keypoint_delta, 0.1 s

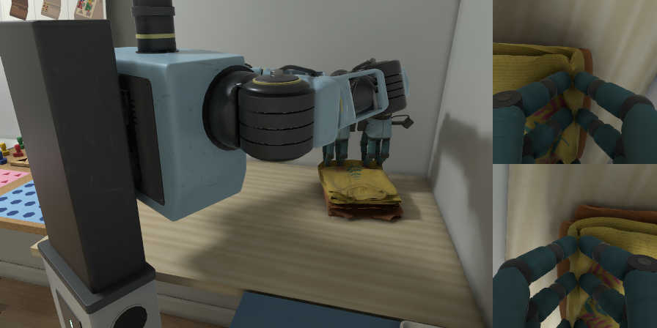R 351 381 950, 0 99 14, -1 14 -99, 0, tips 18 -5 132, 19 10 132, -19 11 130, -19 -5 132. L 241 383 956, 0 99 14, 2 -14 99, 0, tips 19 6 131, 19 -10 132, -19 -8 131, -19 8 131. Base. Camera 465, -1 38 93, 100 2 0

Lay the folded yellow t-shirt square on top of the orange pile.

R501504501500500504500500504t500531477i500455463m500461470r500540464 L501504503500499502499500502t500469478i500543464m500542465r500459465 B500500500
